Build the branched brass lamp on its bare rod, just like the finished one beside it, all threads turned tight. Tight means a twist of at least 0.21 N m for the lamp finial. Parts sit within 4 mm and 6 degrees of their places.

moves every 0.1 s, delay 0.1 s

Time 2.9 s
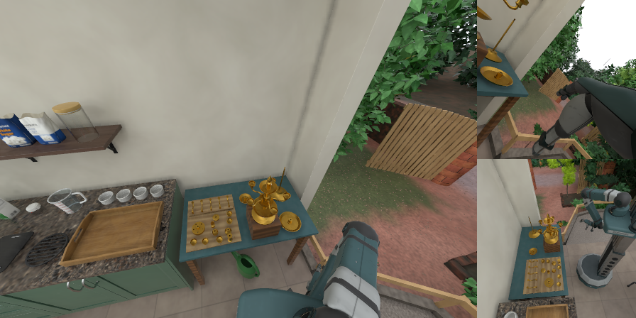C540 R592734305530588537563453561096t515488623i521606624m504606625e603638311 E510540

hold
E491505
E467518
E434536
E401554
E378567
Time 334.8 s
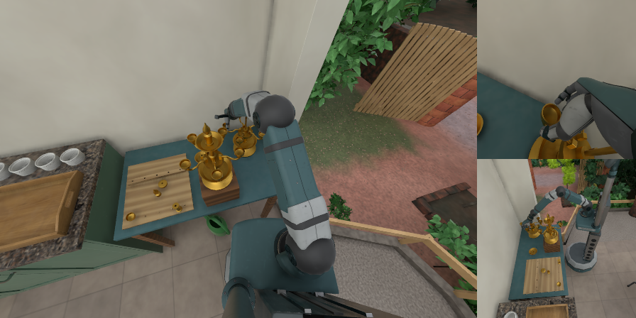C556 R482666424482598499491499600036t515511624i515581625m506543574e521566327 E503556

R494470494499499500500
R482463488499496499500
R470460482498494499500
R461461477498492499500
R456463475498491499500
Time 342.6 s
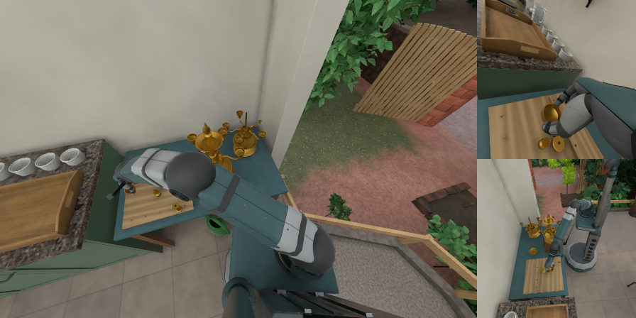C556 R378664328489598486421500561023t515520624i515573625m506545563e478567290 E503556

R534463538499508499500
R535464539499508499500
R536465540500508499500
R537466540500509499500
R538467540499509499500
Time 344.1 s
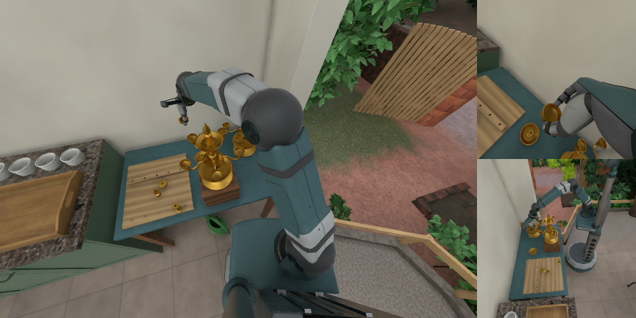C556 R441621390485598490461503592023t515520624i515573625m506545563e512545300 E503556

R550496540501511500500
R552499539500511500500
R552502538501510500500
R553505536501510500500
R554509534501510500500
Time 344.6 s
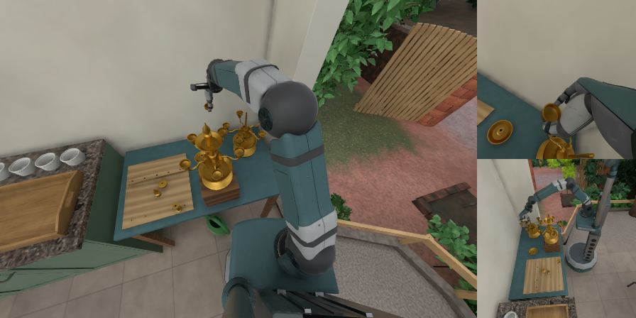C556 R467620410483598495480502598023t515520624i515573625m506545563e521546307 E503556

R555511532501510500500
R556514530501510500500
R556517528501510500500
R556519526501510500500
R556521524501509500500t499511498i502489498
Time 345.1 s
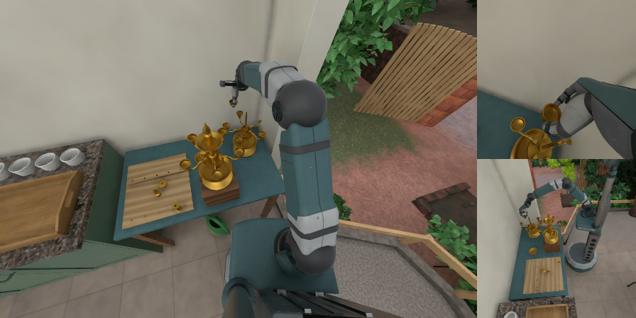C556 R497628427483598499499501600023t515520624i515573625m506545563e529550315 E503556

R555523522501509500500
R554527521501509500500
R551532518500508500500
R547537516500507500500
R538539512501506500500
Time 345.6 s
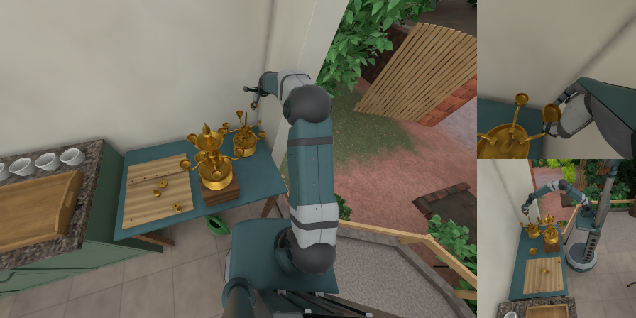C556 R524643438483598502516501599023t514520624i516573625m506545563e538558324 E503556

R526537508501504500500
R515530504
R506521502500501500500t502510498
R503511500
hold
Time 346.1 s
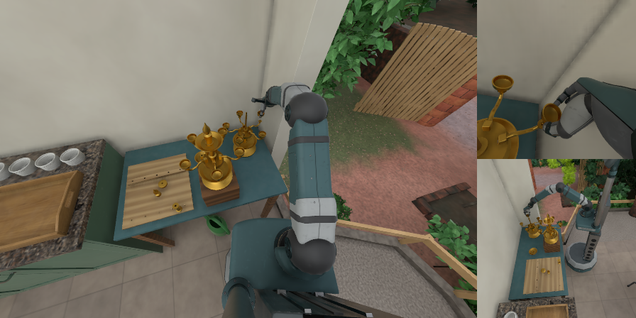C556 R534659441483598503521500598023t514520624i516573625m506545563e542567331 E503556

R501501499
R500500500
hold
hold
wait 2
R500503499501500500500
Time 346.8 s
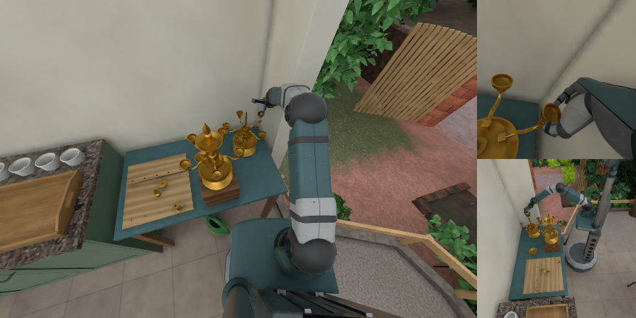C556 R534660441483598504521500598023t515520624i516573625m506545563e542568332 E503556

R501506499
R501509499
R500510499501500500500
R500510500
R500508500
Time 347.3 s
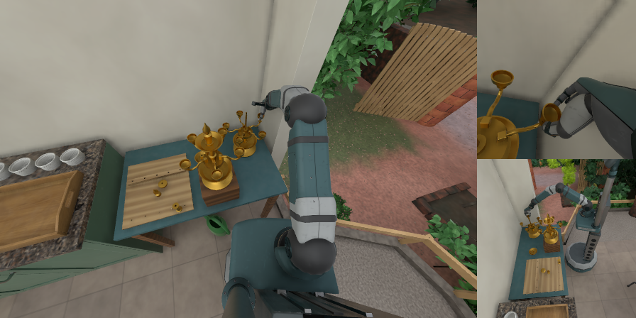C556 R535663441483598505521499598023t515520624i516573625m506545563e542569332 E503556

R500506500
R500505500
hold
hold
hold
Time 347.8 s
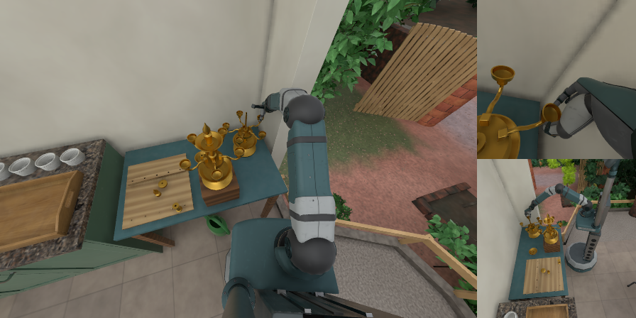C556 R534666441483598505521499598024t515520624i516573625m506545563e542570333 E503556

R500500499t500505499i500495499
Rt500501500i500499500
Rt500498500i500502500
Rt500496500i500504500
Rt500493500i500507500m500499503
Rt500493500i500507500m500500506
Rt500496500m500500506
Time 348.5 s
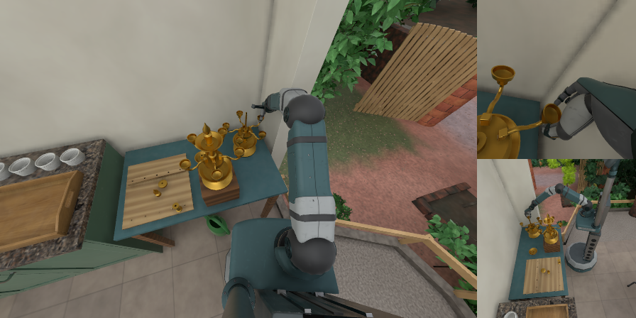C556 R534667441483598505521499598032t515515624i515579625m506544565e542570333 E503556

Ri500502500m500500506
Rm500499505
Rm500499504
hold
hold
R502494500t501510500i500489500
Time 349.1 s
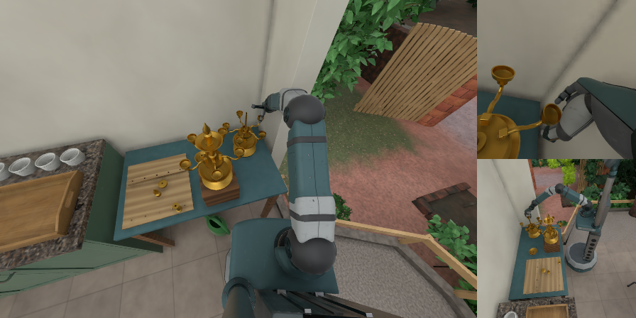C556 R534667441483598505521499598036t515512624i515582625m506543573e542570333 E503556

R503487499t501504500i500496500
R503475496499501500500t500504500i500497500
R502463493t500503500i500496500
R497453485499500500500
R491448477499499500500t500503500
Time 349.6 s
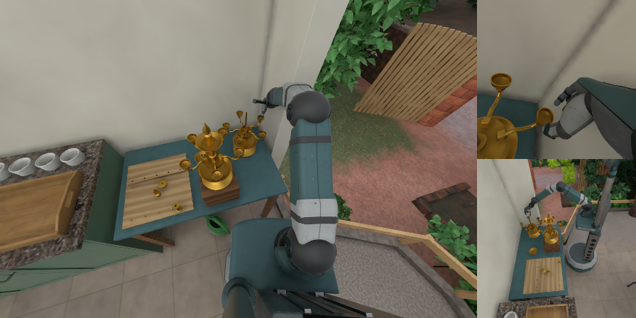C556 R536656439483598505522499598027t515518624i515576625m506543574e543564329 E503556

R484447470499498501500t500501500
R479450466498497501500t500505499i500495499m500500499
R476453464497496501500t500501500i500498500m500500501
R473455463496496501500t500504499i500495499m500500499
R471457462496495501500t500500501i500500501m500501501
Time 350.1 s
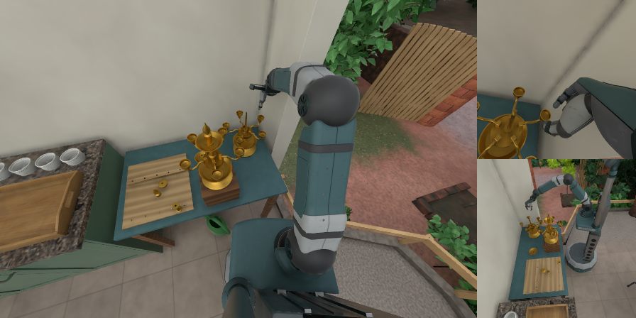C556 R527629423482598502518501598019t516522624i515569625m507543573e540545311 E503556

R469458461497495500500i500502500
R467459461496494500500
R466460462496494500500
R465461462496493500500
R464462461496493500500
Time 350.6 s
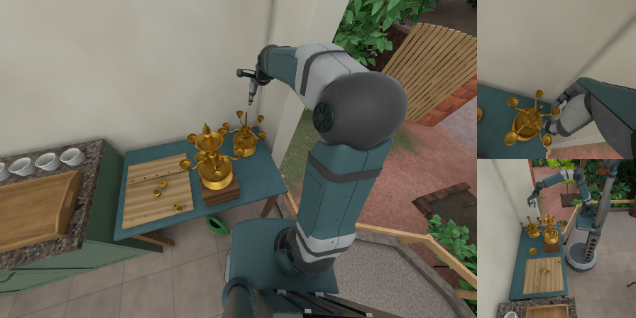C556 R511606402481598495508507599020t515522625i515571625m507544574e538534291 E503556

R462463460496492500500
R461466459496491500500
R460470457496490500500
R458474455497490500500
R458480452498489500500
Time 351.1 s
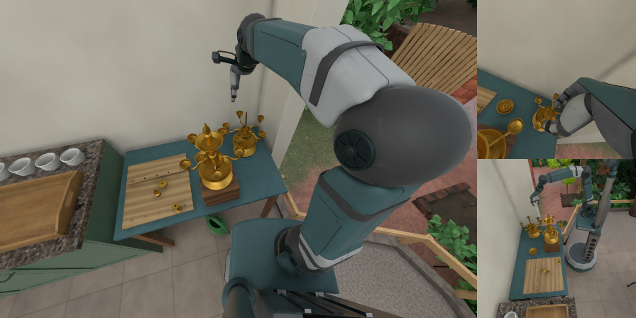C556 R492587380483598486493513599020t515522625i515571625m507544574e537530276 E503556

R458486449498489500500
R459494447498488501500
R460501445499488501500
R462509445500488502500
R463515445500487503500
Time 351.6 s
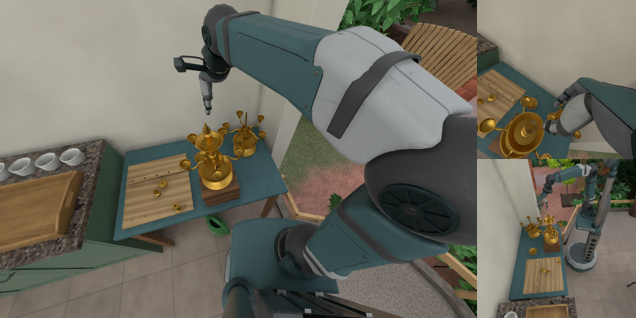C556 R472582354486597481472515595020t515522625i515571625m507544574e541528264 E503556

R465522446501487503500
R466527447501488503500
R467533450500488504500
R467538454500489504500
R468543459500490504500
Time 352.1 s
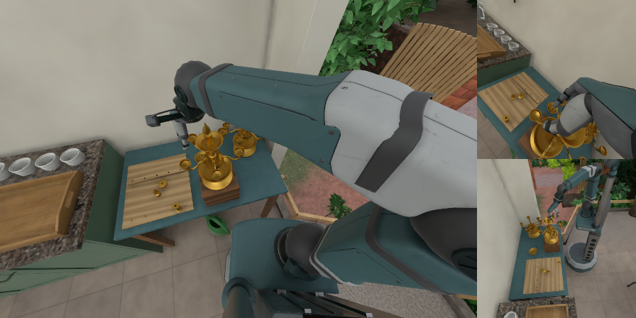C556 R453596325486597479449510585020t515522625i515571625m507544574e546528258 E503556

R469548463501491505500
R470553470501492505500
R471555477500494504500
R472558484500496504500
R473560491500498504500
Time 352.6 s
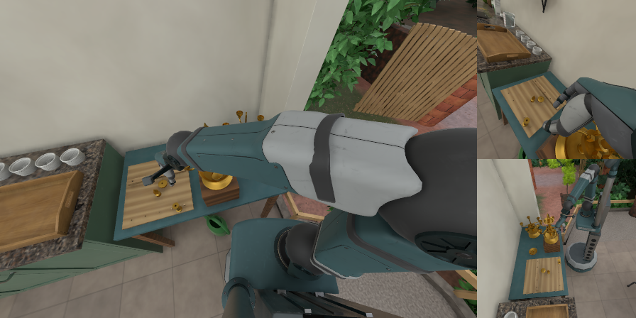C556 R439620310482596478437506578020t515522625i515571625m507544574e538529263 E503556

R475560497500499504500
R477561502500500503500
R478562506500500503500
R480562508500501503500
R483562510500502503500
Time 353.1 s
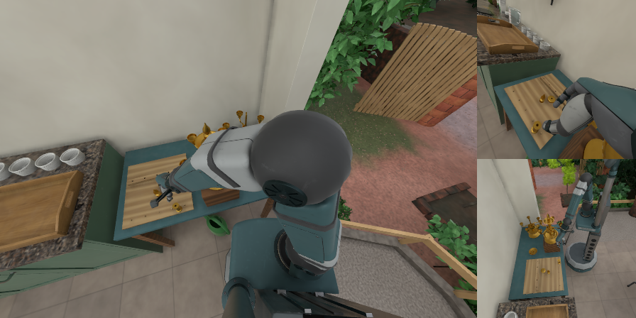C556 R426652310478595478435502576020t515522625i515571625m507544574e511536276 E503556

R485560511
R488558511500502502500
R490556510
R493550508
R497543505501501501500
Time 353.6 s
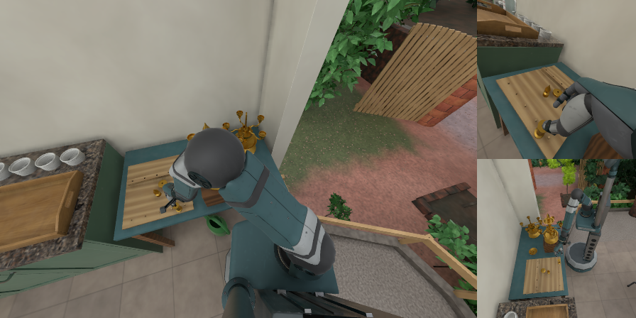C556 R418686315474594478438501578020t515522625i515571625m507544574e484560290 E503556

R499531503
R500519501
R501508500
hold
R500500501500500500500
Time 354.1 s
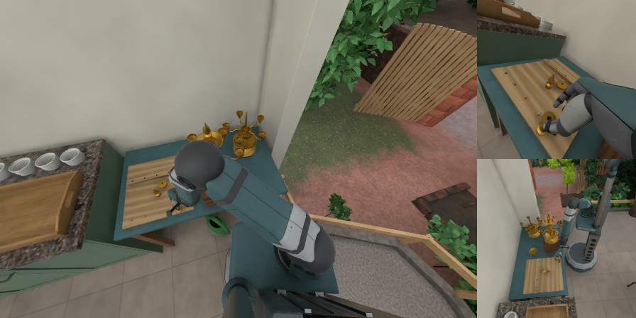C556 R417698316473594479438500578020t515522625i515571625m507544574e480567293 E503556

hold
R500500500
hold
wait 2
R501504500t500504499i500499500
R501510500t500508498i500495499m500500498
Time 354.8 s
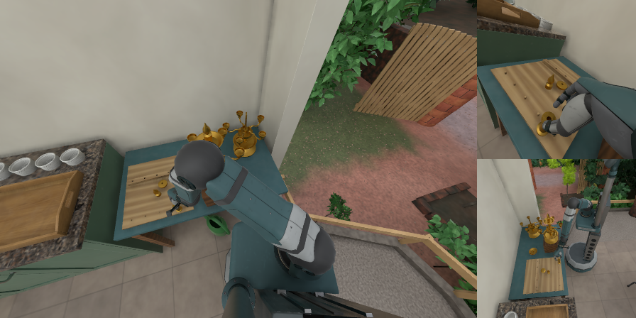C556 R417698316473594479438500578020t515523625i515571625m507544574e479568293 E503556

R500517500t500503499i500499500m500499500
R500521499t500504499i500496499m500500499
R501518499t500496501i500502501m500500501
R501518500t498496501
R499511501t500502500i500496500m499500500
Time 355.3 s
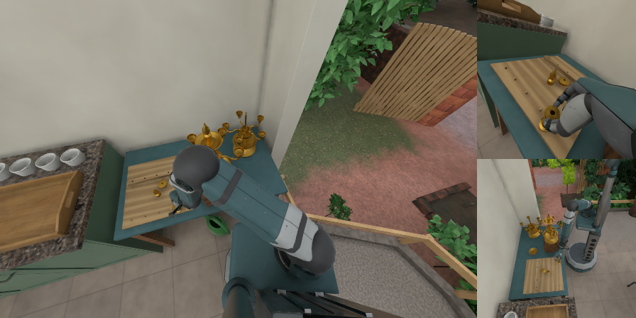C556 R417705316473594479438500578017t516525624i515571625m507544573e476574295 E503556

Rt500499500i500499500m500500501
hold
hold
R500500501
hold
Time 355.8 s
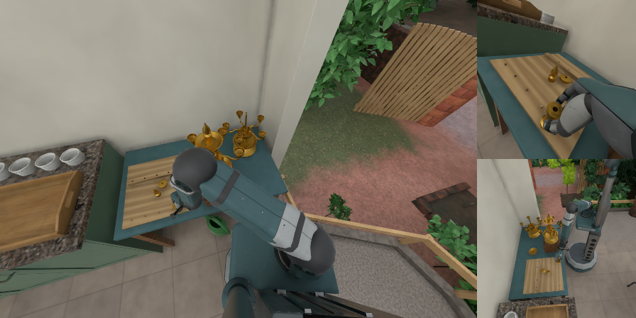C556 R418708316473594479438500578017t516524624i516569625m507544574e475576295 E503556

hold
hold
hold
Rt500504500i500495500
hold
Ri500495500
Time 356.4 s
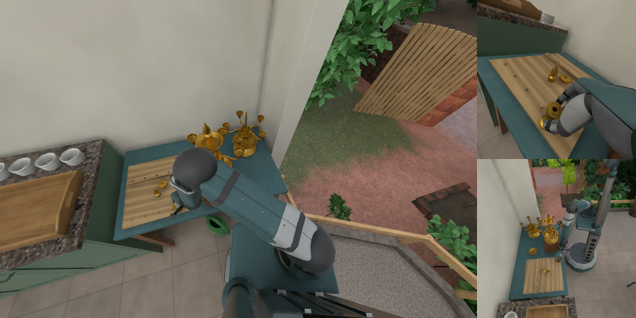C556 R418708316473594479438500578015t516525624i516567626m507544575e475576295 E503556

Rt500503501i500495500
Rt499503501i500495500
Rt500504500i500499500
Ri500495499m500500499
Rt501510497i502489496m500500497
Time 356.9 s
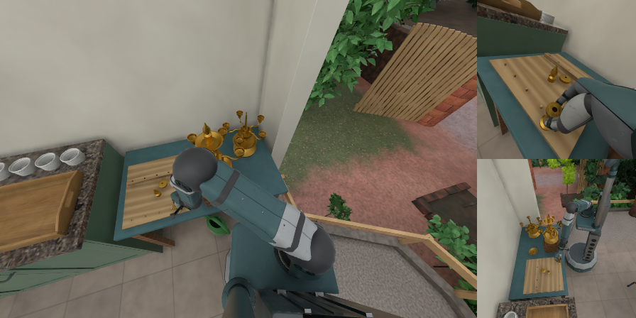C556 R418708316473594479438500578010t515529625i515564626m507544574e475576295 E503556

Rt502515495i503483494
Rt502517495i503483494m500500497
Rm500500497
Rt501517495i502483494m500500497
Rm500500497
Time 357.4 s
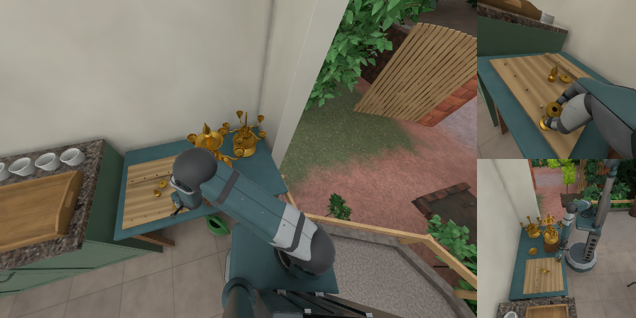C556 R418708316473594479438500578008t515530624i516561625m507544570e475576295 E503556

Rm500500497
hold
R500496500t502517495m500500497
R500491500
R501482500m500500497
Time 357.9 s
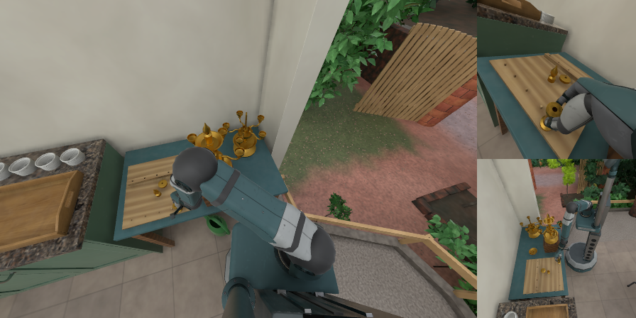C556 R418707316473594479438500578008t515530624i515561625m507544566e476575295 E503556

R501471500
R501460499
R502453496m500501499
R502449494500499501500
R503446494
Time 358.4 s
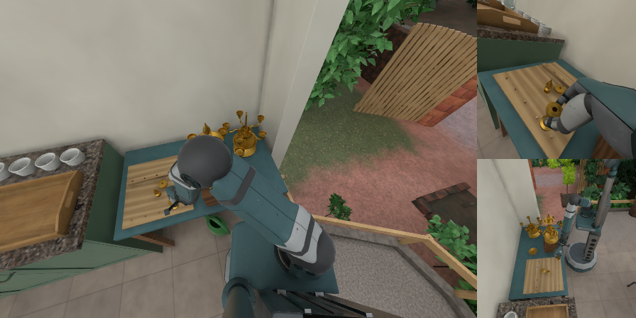C556 R418688315473594479438500578008t515530624i515561625m507545563e483561291 E503556

R504444494
R504442494500499500500
R505440495
R506439497500500501500
R508438499
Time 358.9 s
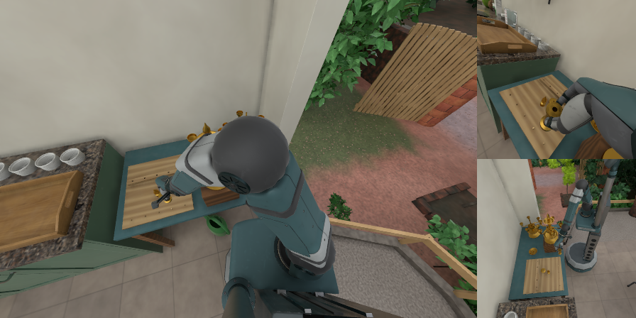C556 R421654313472594479437498578009t515530624i515561625m507545563e507539278 E503556

R509438502500501500500
R511439507500502500500
R512441513500504501500
R515444520500505501500
R518448528500507500500
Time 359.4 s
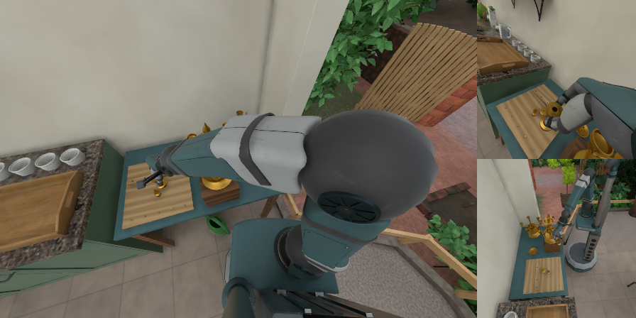C556 R427621318470593482442497581009t515530624i515561625m507545563e529530268 E503556

R521453536500509500500
R523460542500510500500
R525468547501511500500
R527474552500512500500
R528479554500512499500
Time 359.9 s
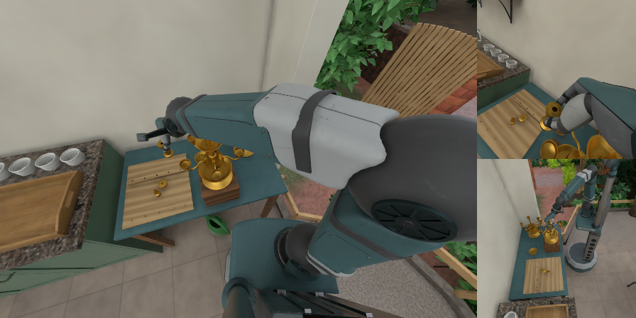C556 R439601340466593488459497591009t515530624i515561625m507545563e536529266 E503556

R530483556500512499500
R532487556500513500500
R534490556500513500500
R536492555500512499500
R539494554500512499500
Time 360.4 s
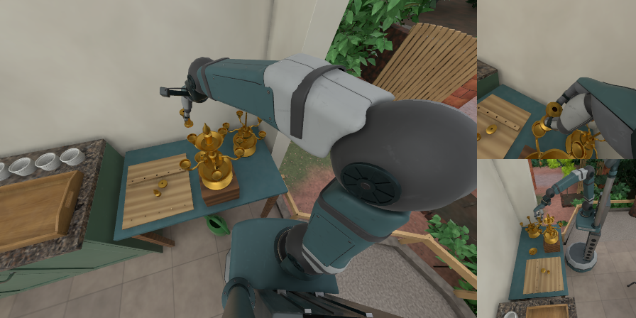C556 R454594366465594494478498598009t515530624i515561625m507545563e534530271 E503556

R542497551500512500500
R544499549500512500500
R547503548500512500500
R548508546499512499500
R548513544499512500500
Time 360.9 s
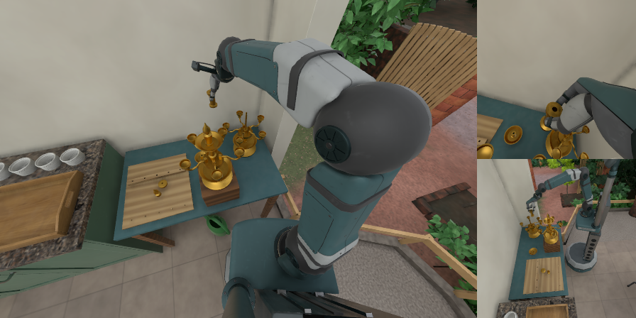C556 R476593392466594501501499600009t515530624i515561625m507545563e533532281 E503556

R547518542500511500500
R546524541501510500500
R545530540501509500500
R541535537500508500500i502484495
R537540534500507500500
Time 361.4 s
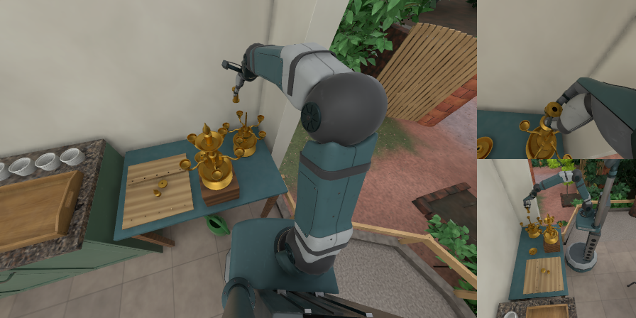C556 R499605413466594506520500598009t515530624i515561625m507545563e534536295 E503556

R530541528501506500500
R522539519501504500500
R514532511
R507522505
R503512501
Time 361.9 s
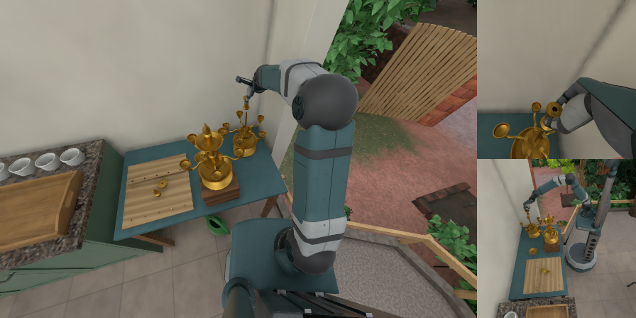C556 R511625424467594509527500596009t515530624i515562625m507545563e536544308 E503556

R502504499500500500500
hold
hold
hold
R500499500
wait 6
R500503499501501501500
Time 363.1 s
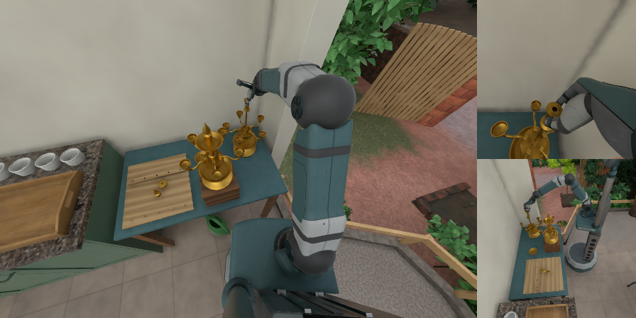C556 R511627424467594509527500596009t515530624i515562625m507545563e536545309 E503556

R500506499502502502500
R500509499503502502500
R501512499
R501514500
R500515500501500500500
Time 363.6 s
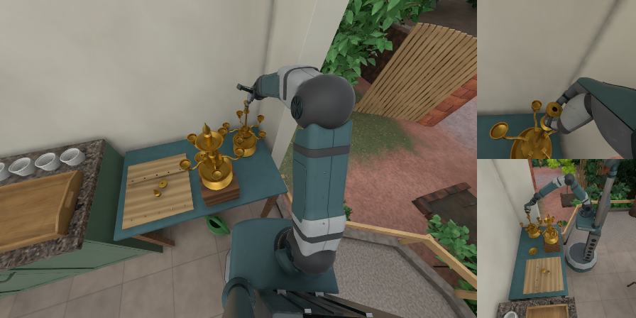C556 R511631424465593513529498596009t515530624i515562625m507545563e536545310 E503556

R500516500
R500518499
R500526499
R500533500
R500538500
